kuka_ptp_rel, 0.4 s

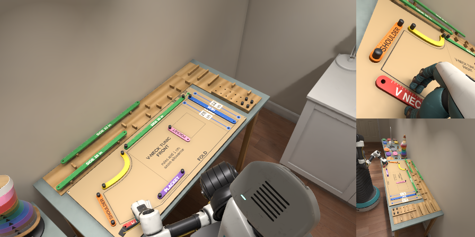R joints -22 9 119 -31 -93 85, 243 -372 16, 1 -3 -100, 11 -99 3, 31, tips 14 23 124, 24 70 125, 7 70 125, -10 42 58, -22 41 52. Torso joints 405. Base. Camera 282 182 1248, -24 -62 -75, -94 35 0

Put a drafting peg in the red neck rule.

PTP_REL {A1 1.32, A2 1.64, A3 5.95, A4 1.15, A5 -6.59, A6 -3.11}
GRIP(31.3)
SET_ring({ring_x 0.1, ring_y -1.5, ring_z 4.4})
SET_little({little_x -0.7, little_y -1.0, little_z 3.8})
